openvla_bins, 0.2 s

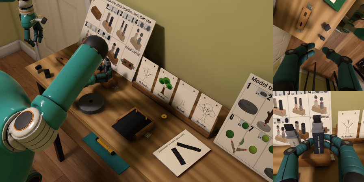R -134 -96 1415, 72 -34 61, 68 50 -53, 20, tips 0 -19 144, 12 19 146, -12 19 146. L -460 -225 1436, 0 73 68, -29 65 -70, 19, tips 0 19 146, 12 -17 147, -12 -17 146. Base. Camera 980, 1 -73 -68

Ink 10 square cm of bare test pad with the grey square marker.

128 131 131 128 128 128 12 128 128 128 128 128 128 128 128 128 128 128 128 128 128 128 38 128 128 128 128 128 128 128 128 128 128 128 128
